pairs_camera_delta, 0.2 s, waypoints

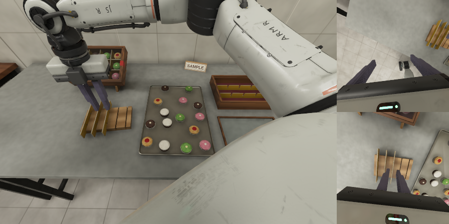R -224 -21 456, 0 65 76, 99 -8 8, 24. L -469 54 228, 0 65 76, 83 -42 36, 128. Head -33 49. Camera 410, 0 -65 -76

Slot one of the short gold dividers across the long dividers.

R: position x=+0 y=+7 z=+8 | L: position x=+0 y=+0 z=+0 rotation rx=+0.0 ry=-0.1 rz=+0.0
